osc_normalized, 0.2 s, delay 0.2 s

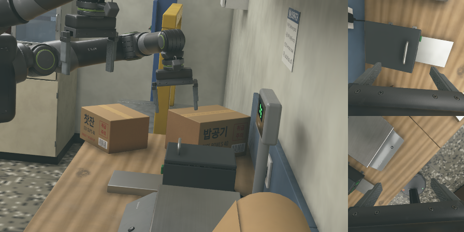R 599 79 456, 0 0 -100, 0 -100 0, 110. L 425 536 274, 13 9 -99, -64 -75 -15, 110. Camera 1700 -679 701, -70 67 -25, 67 74 9

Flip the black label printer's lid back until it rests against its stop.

[0.000, 0.000, 0.000, 0.000, 0.000, 0.000, -1.00, 0.013, 0.004, -0.014, -0.011, -0.002, -0.015, -1.00]
